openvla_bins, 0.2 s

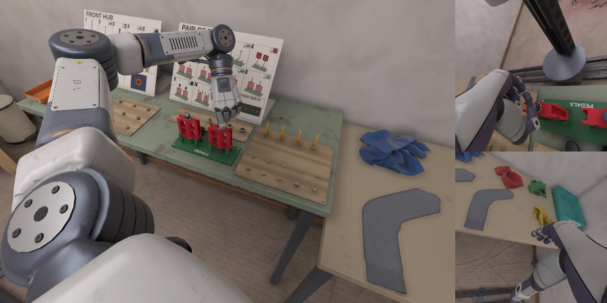R 574 304 96, 0 70 72, 74 -49 47, 96, tips 15 -12 123, 21 106 124, 4 106 125, -13 107 122, -28 104 102. L -20 -80 662, 1 69 72, -18 -71 68, 1, tips 17 -35 106, 18 -59 108, 6 -45 63, -10 -43 57, -22 -42 51. Base. Head 47 46. Camera 534, 0 -70 -72

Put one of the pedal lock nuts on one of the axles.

128 128 128 128 128 128 255 128 128 128 128 128 128 128 128 128 128 128 128 128 128 128 128 128 128 128 172 174 0 128 128 128 128 128 128 128 128 128 128 128 128 128 128 128 128 128 128 128 128
